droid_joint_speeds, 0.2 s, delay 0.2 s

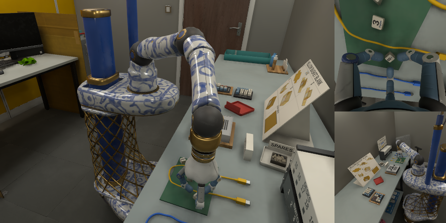R joints 30 68 -42 63 44 64 -56, 445 -458 18, 0 1 -100, 96 -27 0, 34, tips 0 -25 133, 22 13 133, -22 12 133. Torso joints 547. Base. Camera 493 -889 521, -28 83 -48, 94 33 2

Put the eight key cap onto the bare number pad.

[0.00, 0.04, 0.01, -0.01, 0.00, -0.03, 0.01, 0.84, 0.000, 0.005, 0.000, -0.007, -0.004, 0.000, 0.007, -0.006, 0.000, 0.000, 0.000, 0.000, 0.00]
